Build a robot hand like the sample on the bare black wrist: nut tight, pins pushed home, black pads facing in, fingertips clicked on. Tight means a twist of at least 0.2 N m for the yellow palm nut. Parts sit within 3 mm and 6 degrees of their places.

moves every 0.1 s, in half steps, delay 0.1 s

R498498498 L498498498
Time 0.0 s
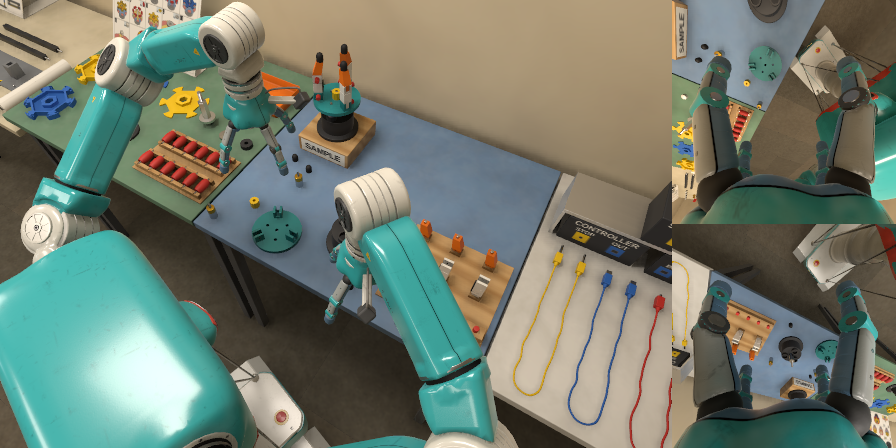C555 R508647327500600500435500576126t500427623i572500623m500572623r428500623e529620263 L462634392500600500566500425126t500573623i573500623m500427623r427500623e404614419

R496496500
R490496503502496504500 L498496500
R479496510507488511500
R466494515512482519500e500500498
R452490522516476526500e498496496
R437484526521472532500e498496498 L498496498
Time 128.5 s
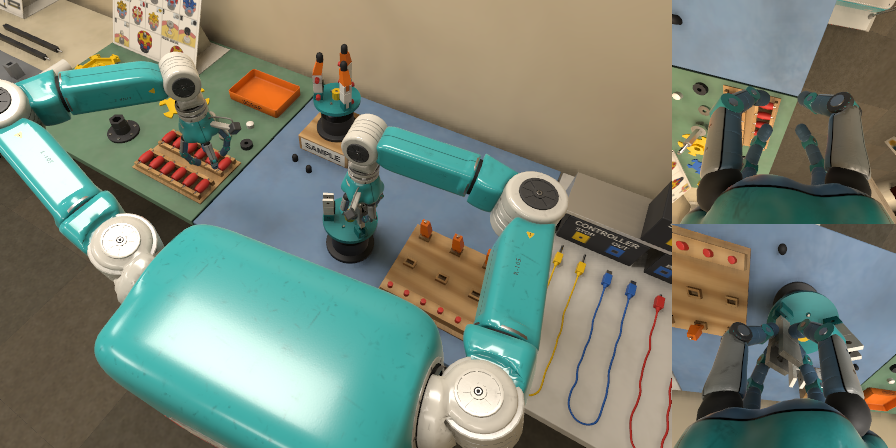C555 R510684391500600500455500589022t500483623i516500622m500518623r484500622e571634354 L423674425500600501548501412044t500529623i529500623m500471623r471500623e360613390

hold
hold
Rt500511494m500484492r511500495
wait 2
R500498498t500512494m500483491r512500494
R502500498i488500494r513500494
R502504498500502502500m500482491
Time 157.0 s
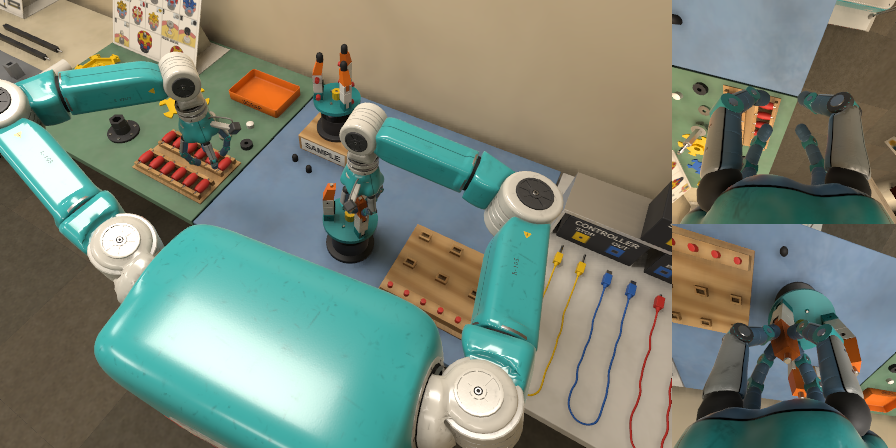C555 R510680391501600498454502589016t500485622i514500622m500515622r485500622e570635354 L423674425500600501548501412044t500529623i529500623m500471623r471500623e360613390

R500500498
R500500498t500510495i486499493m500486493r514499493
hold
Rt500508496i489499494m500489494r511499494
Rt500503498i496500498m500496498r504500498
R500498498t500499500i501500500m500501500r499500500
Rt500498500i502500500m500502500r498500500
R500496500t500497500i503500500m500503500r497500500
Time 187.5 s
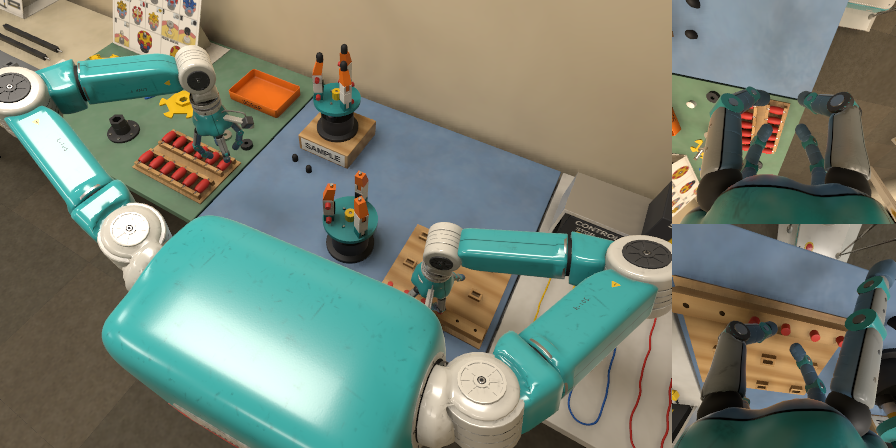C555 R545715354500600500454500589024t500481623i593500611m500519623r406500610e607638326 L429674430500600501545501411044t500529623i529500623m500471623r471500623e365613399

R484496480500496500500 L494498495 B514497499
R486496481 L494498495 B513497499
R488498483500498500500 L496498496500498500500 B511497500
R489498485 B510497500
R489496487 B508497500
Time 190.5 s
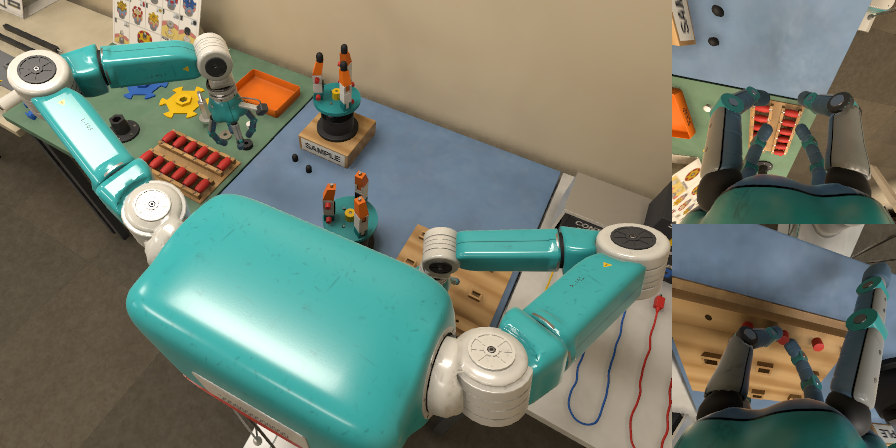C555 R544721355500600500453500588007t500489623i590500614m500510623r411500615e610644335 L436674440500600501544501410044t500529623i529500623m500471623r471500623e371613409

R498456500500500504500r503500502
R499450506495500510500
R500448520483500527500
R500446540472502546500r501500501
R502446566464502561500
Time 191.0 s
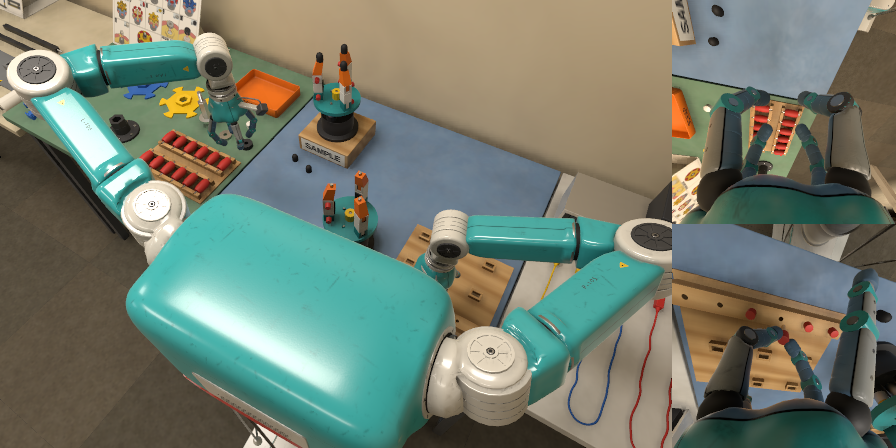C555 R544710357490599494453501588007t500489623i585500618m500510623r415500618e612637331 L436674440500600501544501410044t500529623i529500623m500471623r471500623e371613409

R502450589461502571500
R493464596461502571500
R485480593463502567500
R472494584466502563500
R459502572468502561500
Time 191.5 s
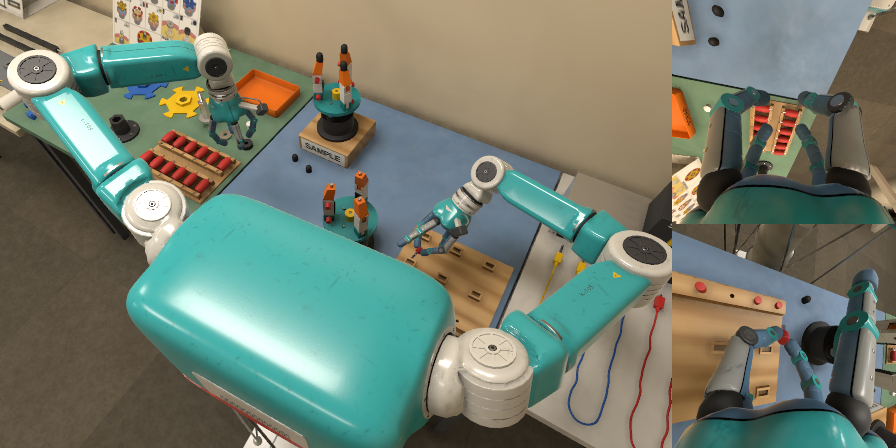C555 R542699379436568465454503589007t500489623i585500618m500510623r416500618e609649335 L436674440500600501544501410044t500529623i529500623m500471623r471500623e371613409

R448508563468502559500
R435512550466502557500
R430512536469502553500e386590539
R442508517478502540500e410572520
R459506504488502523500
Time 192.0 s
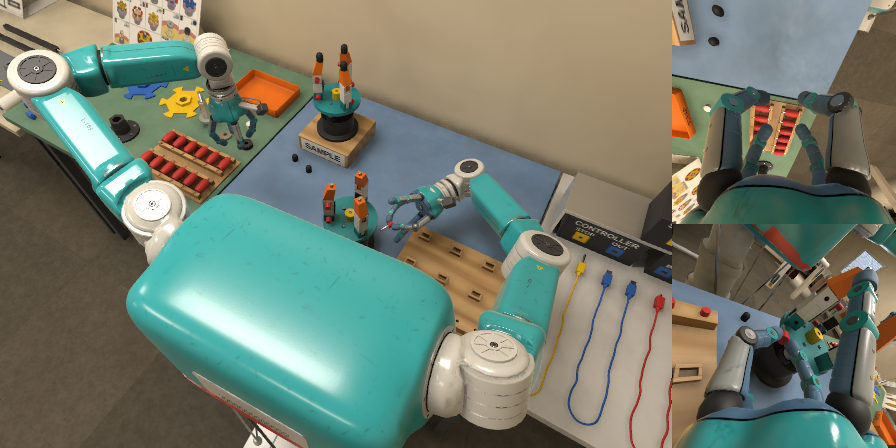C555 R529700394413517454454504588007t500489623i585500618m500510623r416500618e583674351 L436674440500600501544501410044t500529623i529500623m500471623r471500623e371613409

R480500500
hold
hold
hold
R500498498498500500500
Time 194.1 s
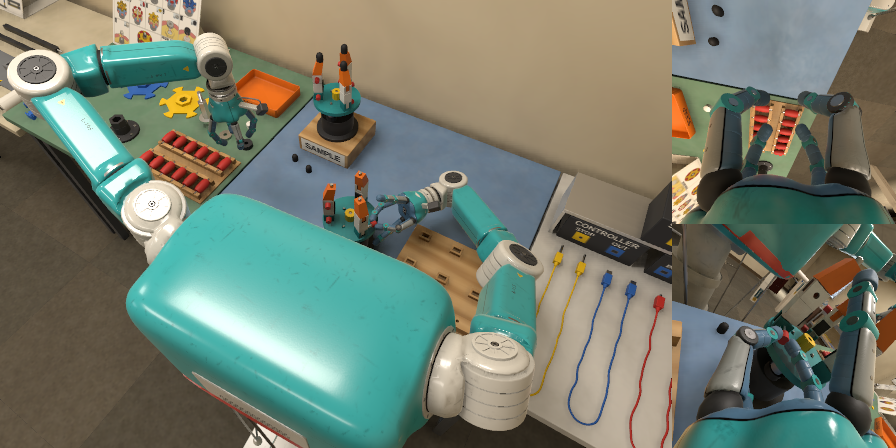C555 R519701395411500455455504589007t500489623i585500618m500510623r416500618e578680350 L436674440500600501544501410044t500529623i529500623m500471623r471500623e371613409

R483496490
R485496491
R487496491e499514492
R491496493e497516492
R494496495
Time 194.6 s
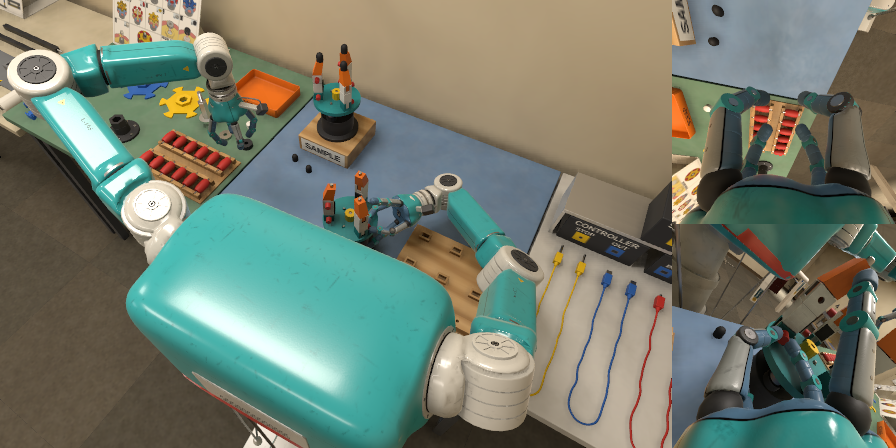C555 R515702393411500455455504589007t500489623i585500618m500510623r416500618e578682349 L436674440500600501544501410044t500529623i529500623m500471623r471500623e371613409

hold
hold
R498496498t500504498m500493496
Rt500499500m500499500
Rt500498500m500501500
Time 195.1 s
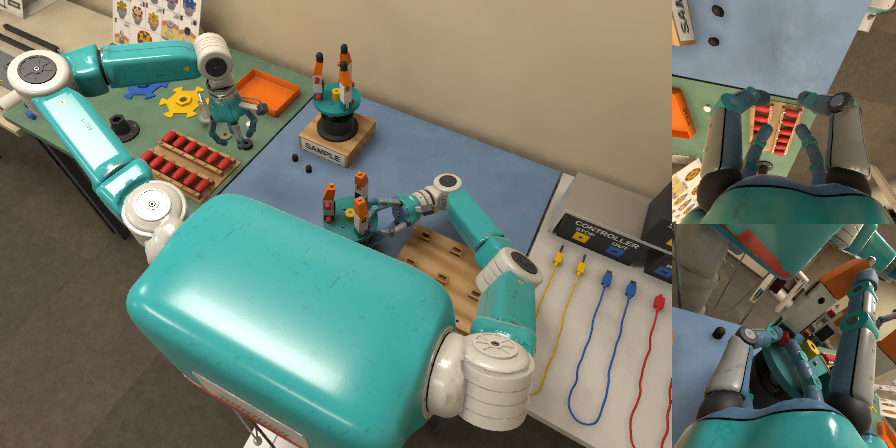C555 R515701393411500455455505589008t500489623i585500618m500510623r416500618e578683348 L436674440500600501544501410044t500529623i529500623m500471623r471500623e371613409

Rt500497500m500503500
Rt500497500m500504500
R502496500t500494500i503500498m500507500r496500498
R513496507t500496500i506500496m500506500r495500496
R529490511502500496500i508500494r490500493
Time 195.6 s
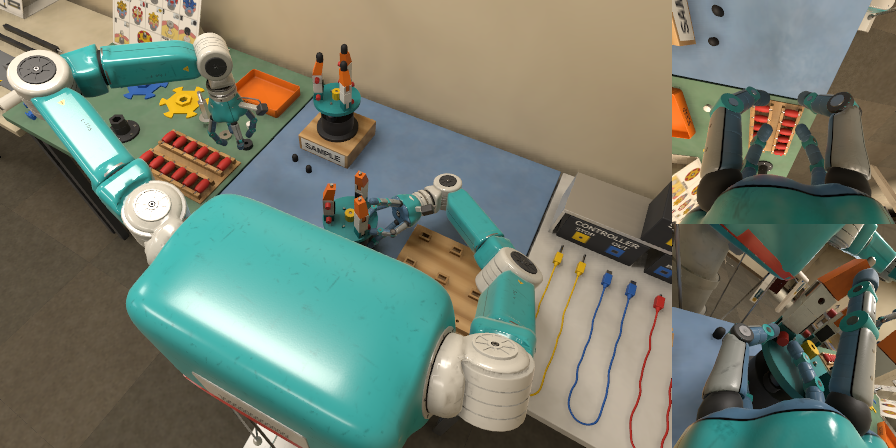C555 R515701392411500455455504589017t500484623i585500617m500514623r416500618e578683348 L436674440500600501544501410044t500529623i529500623m500471623r471500623e371613409

R546472498510500483500t500499500i507500494r492500494
R562456480517500467500i506500495r492500494
R568452456524498456500i503500497
R566460436531498447500i503500497
R560476419536498439500i503500497r499500499e605418432
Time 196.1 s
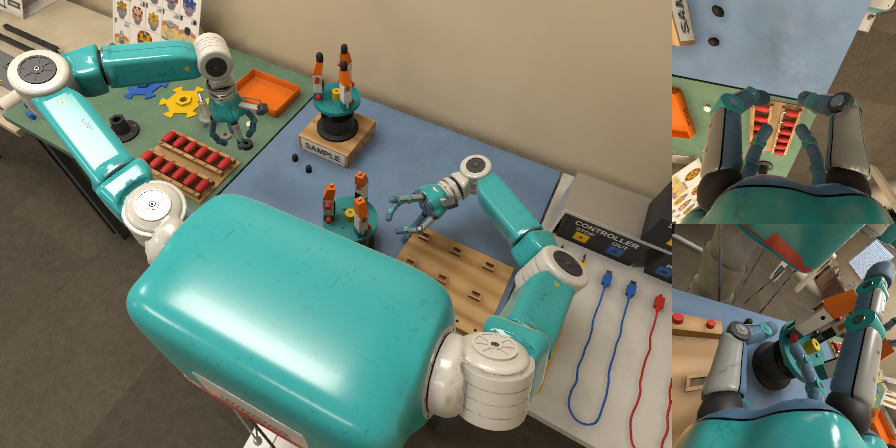C555 R530694388415530457455504589024t500481623i592500612m500519623r405500610e593674343 L436674440500600501544501410044t500529623i529500623m500471623r471500623e371613409

R553496407537496433500i506500495
R546514402537496431500r499500499
R541530405539496431500
R539544411537496431500i502500498r498500498
R536554417537498431500
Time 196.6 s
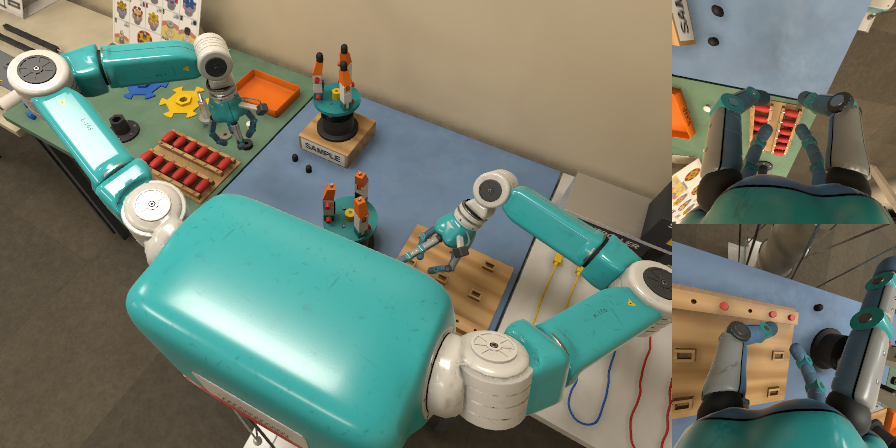C555 R545699364455586476455501589024t500481623i597500608m500519623r405500610e615653323 L436674440500600501544501410044t500529623i529500623m500471623r471500623e371613409

R531554429534498437500
R525550444529496449500
R517542467519498466500
R507530487509500485500
R503516494503500494500
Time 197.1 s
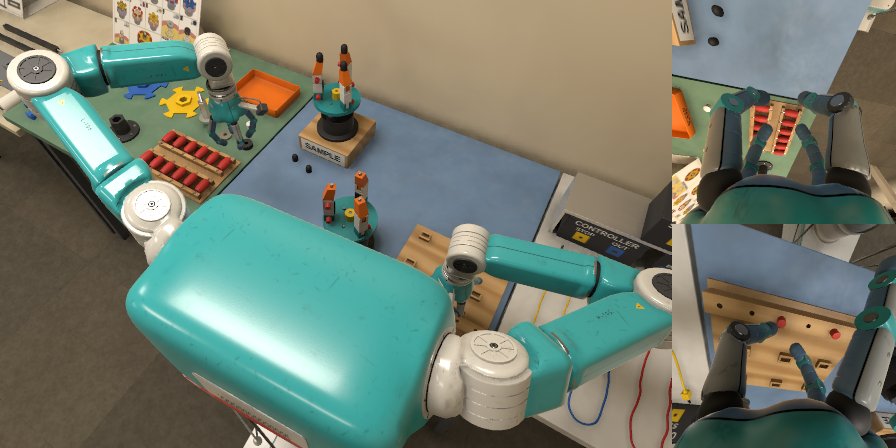C555 R553713350499600500453500589024t500481623i596500608m500519623r405500610e618650318 L436674440500600501544501410044t500529623i529500623m500471623r471500623e371613409

R500504498
hold
hold
hold
hold
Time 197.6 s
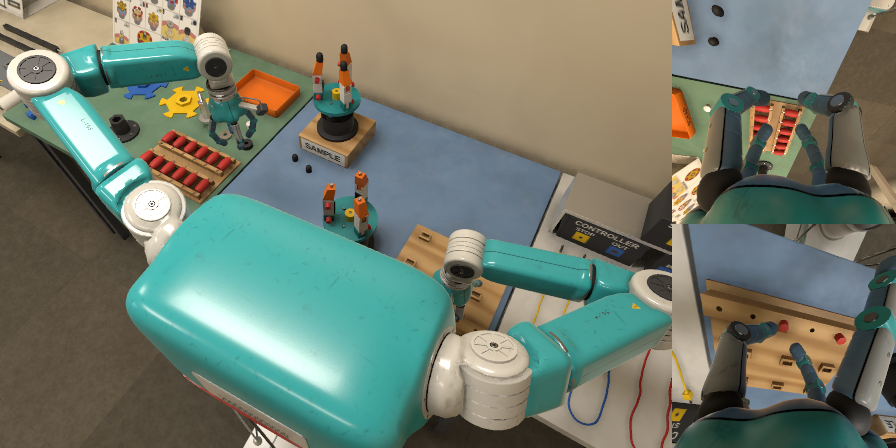C555 R553715349500600500453500588024t500481623i596500608m500519623r405500610e618652319 L436674440500600501544501410044t500529623i529500623m500471623r471500623e371613409

hold
R500510498
R500522498500500502500
R500526498
R500520500t500504500m500496500
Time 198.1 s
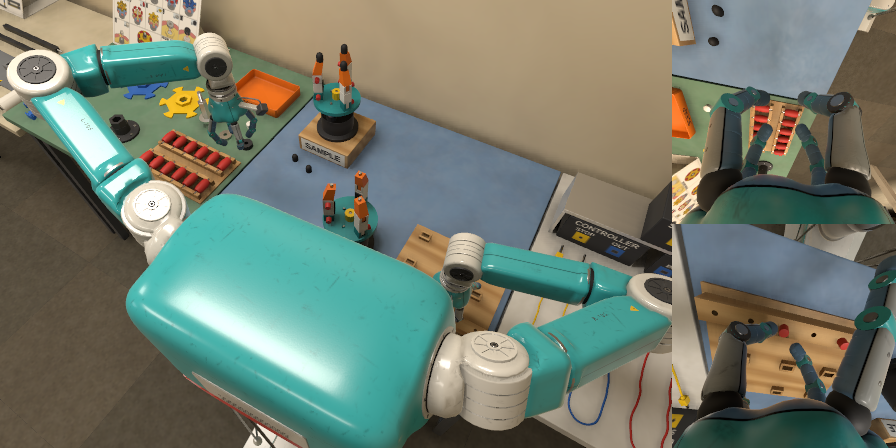C555 R553718349499600500453500588024t500481623i596500608m500519623r405500610e617654318 L436674440500600501544501410044t500529623i529500623m500471623r471500623e371613409

R500510500t500505500m500495500
R500504500m500495500
Rt500505500m500494500
Rt500505500m500494500
Rt500505500m500494500
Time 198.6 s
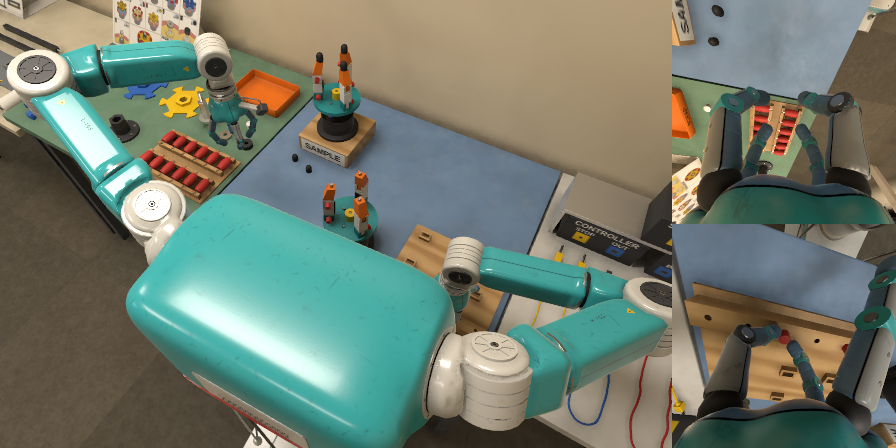C555 R553721349499600500453500588012t500487623i596500608m500513624r405500610e617656318 L436674440500600501544501410044t500529623i529500623m500471623r471500623e371613409

Rt500501500m500498499
Rt500504498i499500501m500493496r499500499
Rt500507495i495500504m500488492r502500501
Rt500509494m500486491r505500504
Ri495500504m500487493r506500504
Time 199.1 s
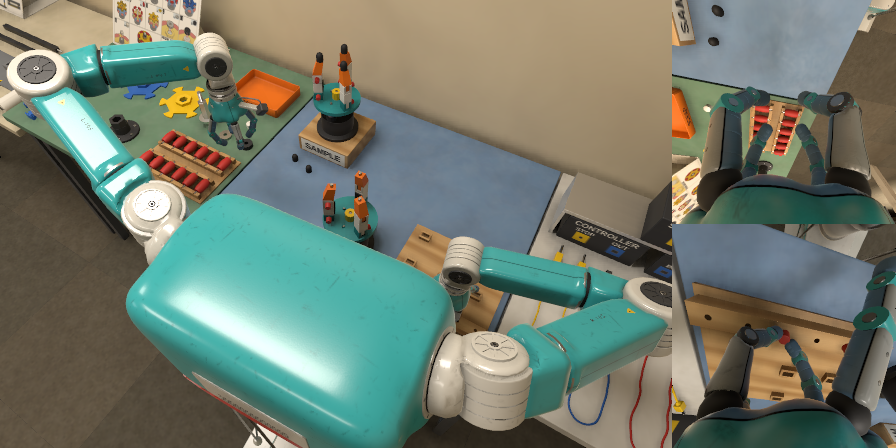C555 R553721349499600500453500588008t500489623i595500609m500511623r406500611e617656318 L436674440500600501544501410044t500529623i529500623m500471623r471500623e371613409

R498494498t500510495i495500504r504500503
R498480498i495500504r502500502
R500462500i494500504r501500500
R500452502498500502500i494500504
R497448510491502509500i494500504r501500501
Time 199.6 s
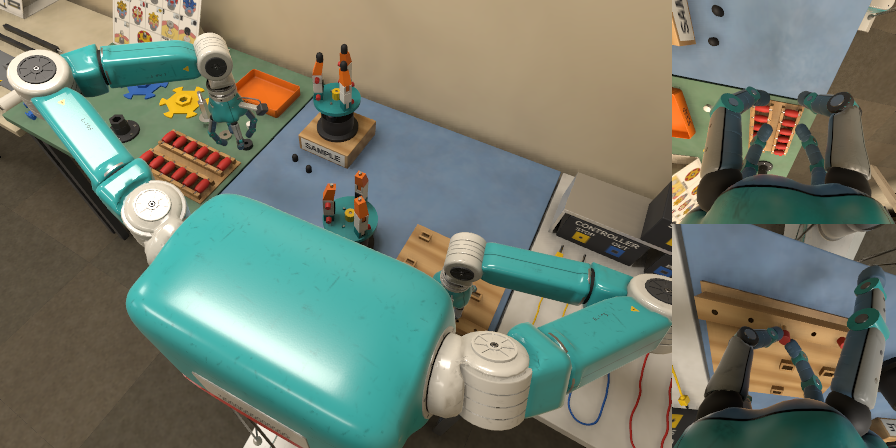C555 R553716349499600500453500588007t500490623i587500616m500511623r416500618e618654318 L436674440500600501544501410044t500529623i529500623m500471623r471500623e371613409

R491444531477508526500i494500503r505500503
R485438557464512543500i494500503
R472436584455514554500r502500501
R460440601450516562500i495500502r501500500
R454450606448518563500r501500500
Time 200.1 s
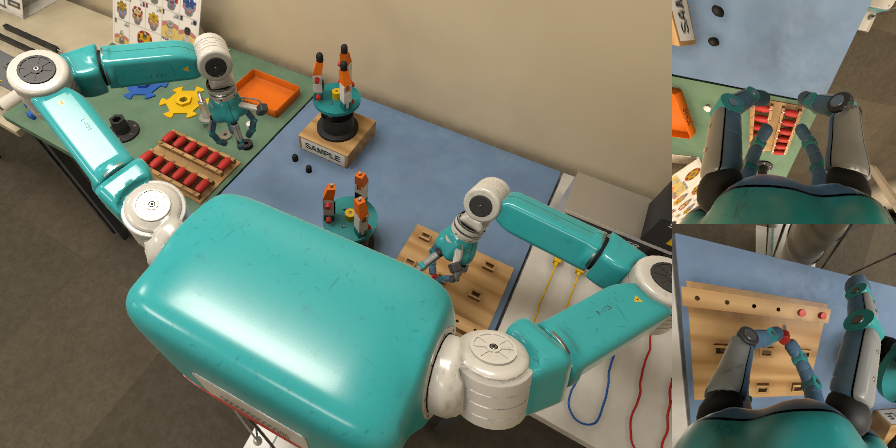C555 R548701364464589473460511591007t500490623i579500620m500511623r419500620e616648323 L436674440500600501544501410044t500529623i529500623m500471623r471500623e371613409

R452458604448518563500
R449466598450516562500m500486493r503500502
R445472591450516560500r504500502
R441476575450518558500
R441482555453516554500r501500500
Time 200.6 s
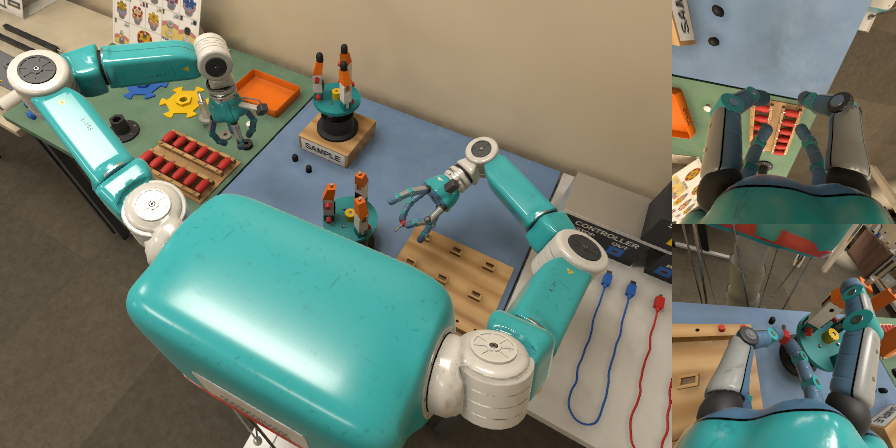C555 R535691388423541452462530587007t500490623i575500621m500511623r422500621e597663345 L436674440500600501544501410044t500529623i529500623m500471623r471500623e371613409

R449488531464512541500r501500500
R461494510480508524500
R478496498491506511500e489528493
Re497518494
hold
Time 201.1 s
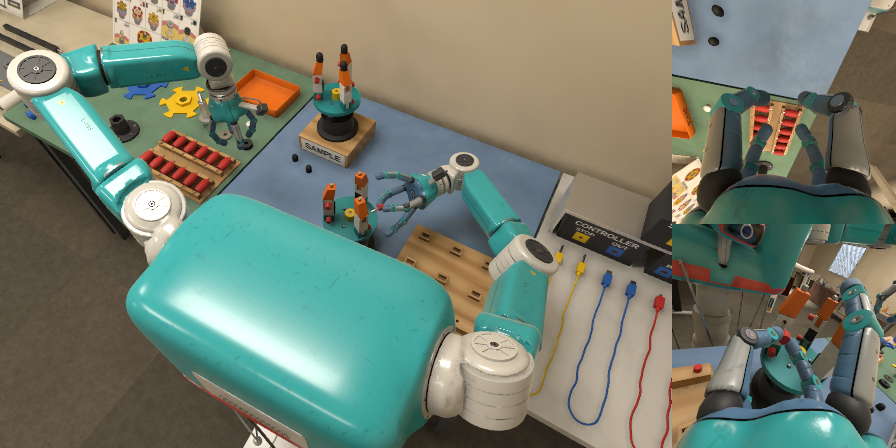C555 R522688396411500454458540581007t500490623i575500621m500511623r425500622e582675350 L436674440500600501544501410044t500529623i529500623m500471623r471500623e371613409

hold
hold
hold
R500496500500500500500
hold
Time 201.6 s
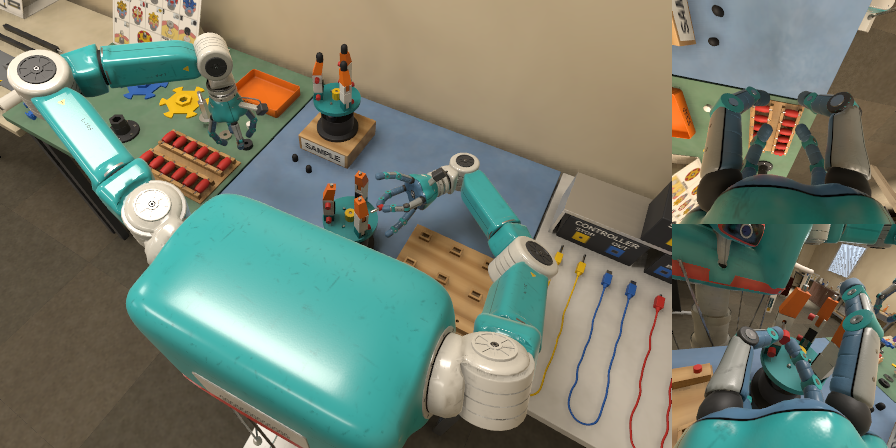C555 R522688396411500455459541581007t500490623i575500621m500511623r425500622e582676350 L436674440500600501544501410044t500529623i529500623m500471623r471500623e371613409

hold
hold
R498496498
hold
R496496498500502500500
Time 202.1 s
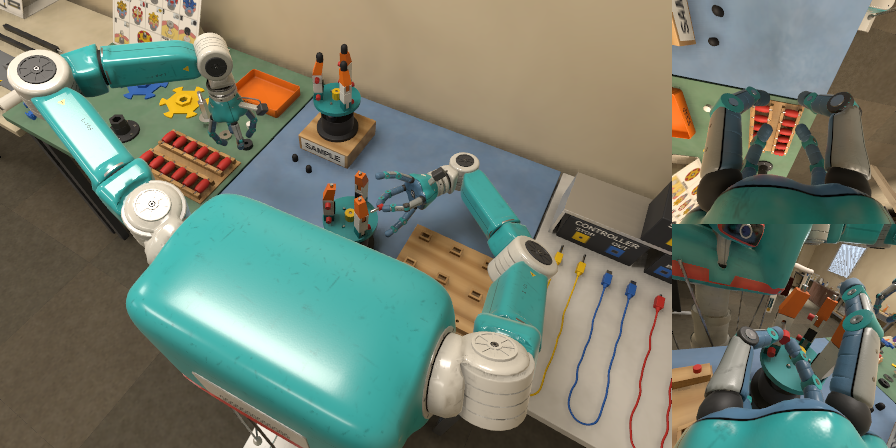C555 R522688396411500455459541581007t500490623i575500621m500511623r425500622e582676350 L436674440500600501544501410044t500529623i529500623m500471623r471500623e371613409

R494496495500504500500
R491496493
R487496491
R485496491
R487498491
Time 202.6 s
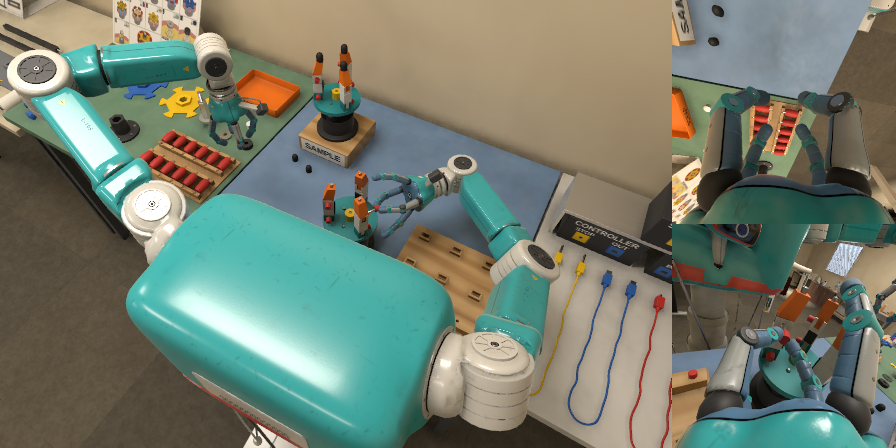C555 R520688395410500456460541582007t500490623i575500621m500511623r425500622e583677349 L436674440500600501544501410044t500529623i529500623m500471623r471500623e371613409

hold
hold
hold
hold
hold
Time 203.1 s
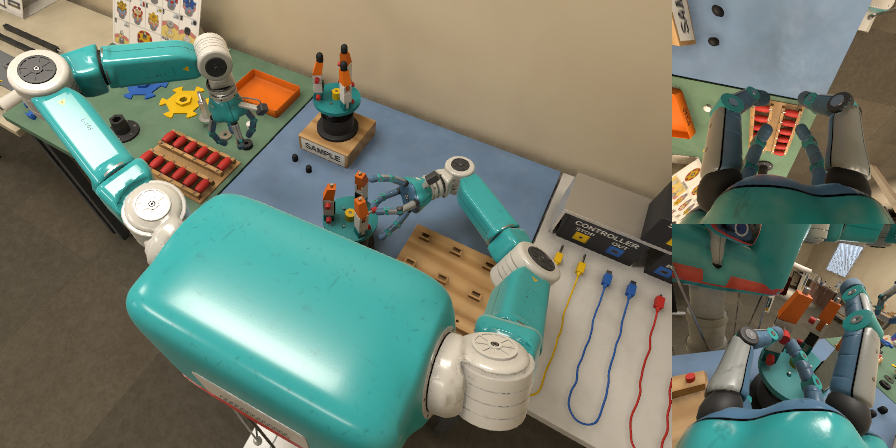C555 R519688394410500456460541582007t500490623i575500621m500511623r425500622e584678348 L436674440500600501544501410044t500529623i529500623m500471623r471500623e371613409

R494496495
R489496493
R485496491e495516493
R485496491e493520491
R485496491
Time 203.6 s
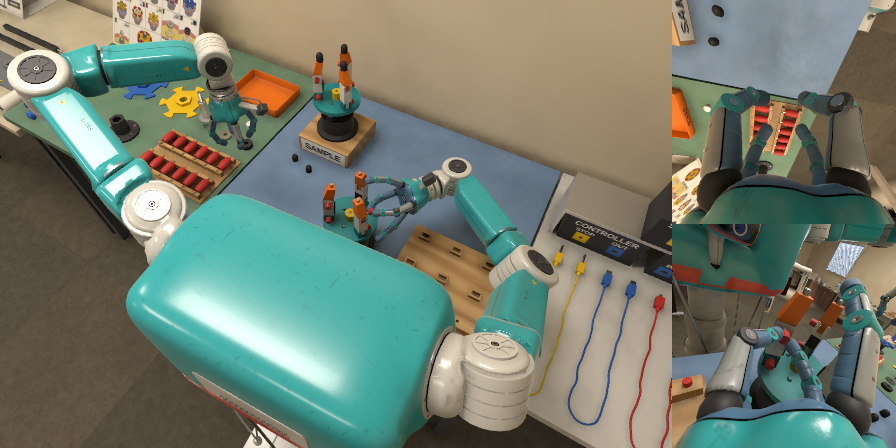C555 R516688393410500456460541582007t500490623i575500621m500511623r425500622e583679347 L436674440500600501544501410044t500529623i529500623m500471623r471500623e371613409

R485496491
hold
hold
L498498498
hold
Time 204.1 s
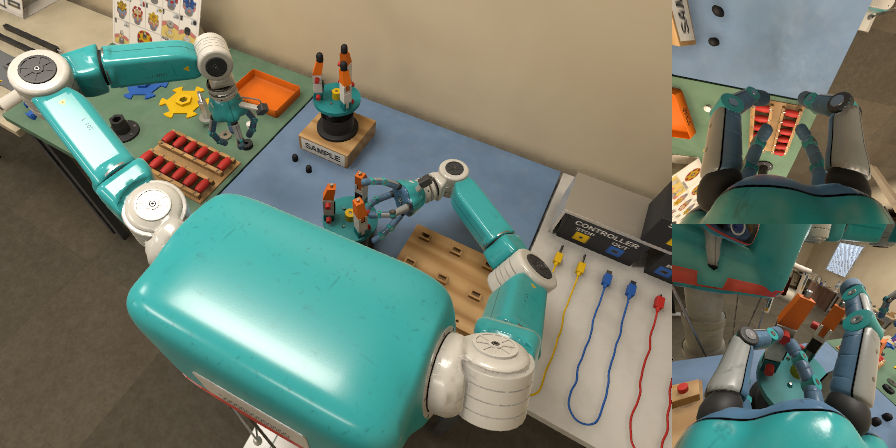C555 R514688392410500456460541582007t500490623i575500621m500510623r425500622e583681346 L436674440500600501544501410044t500529623i529500623m500471623r471500623e371613409

Lt500501500i501500500m500499500r499500501
Lt500507502i510500502m500493502r489500503
Lt500518504i531500502m500479504r469500503
Lt500532503i553500493m500469503r447500493
Lt500536498i555500484m500464498r449500487
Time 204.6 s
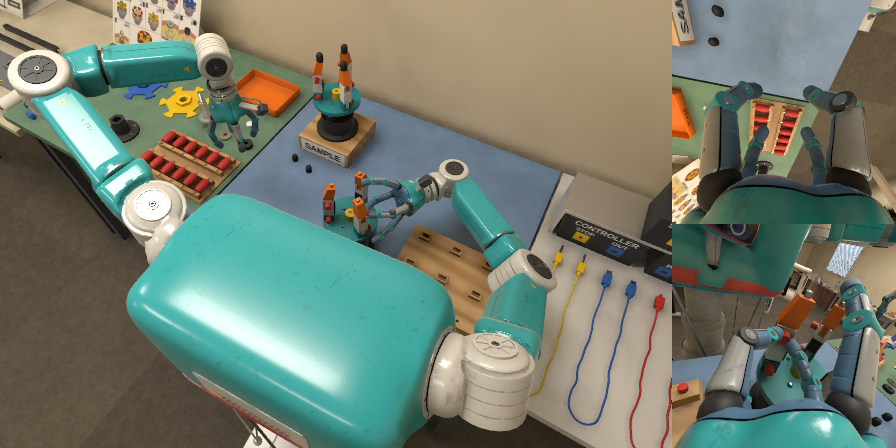C555 R515688392410500456460541582007t500490623i575500621m500510623r425500622e583681346 L436675440500600501544501410068t500541626i547500626m500459626r453500627e371613409

Lt500525497m500474496
Lt500514496r483500491
Lt500506498i508500494r490500493
Li505500497r493500494
Lt500501500
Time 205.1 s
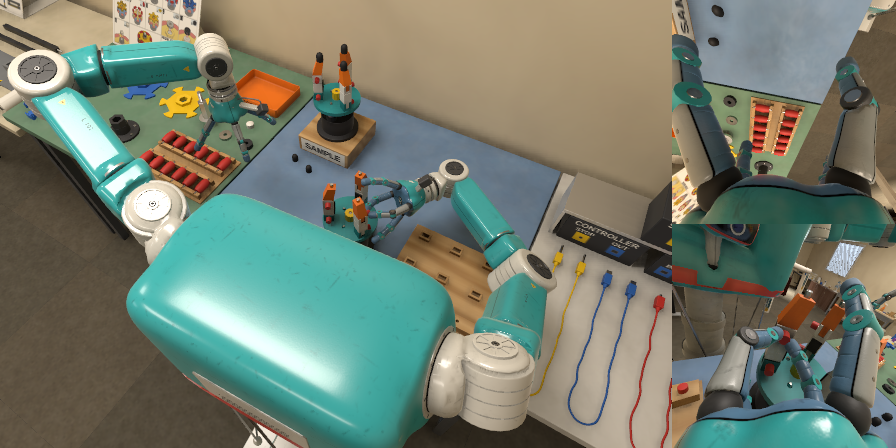C555 R515688392410500456460541582007t500490623i575500621m500510623r425500622e583681346 L436675440500600501544501410126t500572623i593500610m500429623r408500612e371613409

Rt500504498m500493497 Lt500499500m500499500
R496496498t500499500m500499500
R498496498t500498500m500501500
Rt500498500m500503500
Rt500497500m500504500
